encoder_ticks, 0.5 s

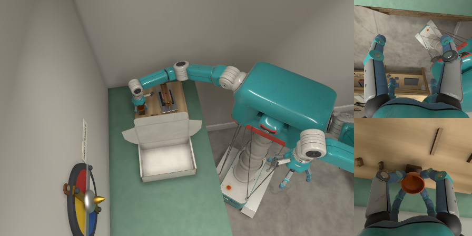R joints -10 67 20 66 66 -89 -39, 239 -751 927, 0 0 -100, 99 11 0, 44, tips 0 -29 122, 28 0 122, 0 28 122, -28 0 122. L joints 117 47 -65 82 -59 113 -20, 401 121 1387, 0 0 -100, 0 -100 0, 126, tips 0 73 123, 73 0 123, 0 -73 123, -73 0 123. Torso joints 557. Base. Camera 901 -24 2310, -44 -30 -85, -53 85 -2
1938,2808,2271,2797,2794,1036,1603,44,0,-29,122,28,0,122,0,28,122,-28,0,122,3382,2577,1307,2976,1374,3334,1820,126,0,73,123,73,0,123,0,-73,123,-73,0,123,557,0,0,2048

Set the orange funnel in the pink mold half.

1786,2830,2412,2944,2848,971,1653,29,0,-26,121,22,0,120,0,22,120,-22,0,120,3382,2578,1307,2977,1374,3333,1820,126,0,73,123,73,0,123,0,-73,123,-73,0,123,557,0,0,2048
